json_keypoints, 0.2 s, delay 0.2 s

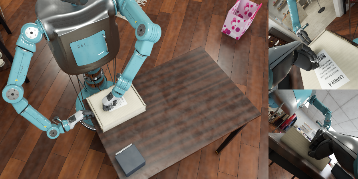R 378 -153 48, 1 73 -68, 0 68 73, 8, tips 15 35 124, 21 59 126, 4 58 125. L 395 -24 81, -1 10 -99, 2 99 10, 18, tips 15 -31 125, 22 -64 126, 4 -63 126. Base. Camera 1041 -193 1334, -46 23 -86, 48 88 -2
{"right": {"points": [377.1, -240.5, 129.7, 377.8, -162.2, 37.6, 377.7, -143.0, 58.3], "thumb": [14.8, 35.1, 124.0], "index": [20.9, 58.6, 125.5], "middle": [4.1, 58.2, 125.1]}, "left": {"points": [395.2, -36.2, 200.4, 395.0, -5.3, 82.9, 394.1, -42.8, 79.1], "thumb": [14.5, -30.9, 124.8], "index": [21.6, -64.0, 125.9], "middle": [4.2, -63.3, 125.7]}, "base": [0.0, 0.0, 0.000]}

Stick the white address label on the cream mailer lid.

{"right": {"points": [377.9, -239.6, 129.1, 378.4, -161.6, 36.7, 378.3, -142.0, 57.7], "thumb": [14.9, 35.0, 124.1], "index": [20.9, 58.5, 125.3], "middle": [4.1, 60.1, 125.7]}, "left": {"points": [404.7, -22.0, 196.8, 404.7, 10.3, 79.6, 403.9, -28.3, 75.4], "thumb": [14.3, -31.1, 124.3], "index": [20.6, -65.0, 125.9], "middle": [4.2, -64.1, 126.6]}, "base": [0.0, -0.1, 0.000]}
